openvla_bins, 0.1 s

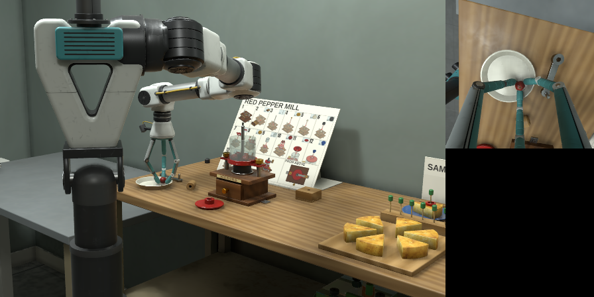R -204 106 2056, -1 98 21, 86 -10 50, 20, tips 0 -16 200, 14 8 199, -15 9 200. Base. Camera 566, 1 -98 -21

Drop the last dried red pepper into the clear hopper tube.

128 128 128 128 128 128 4 128 129 127 126 127 127 130 127 127 128 128 128
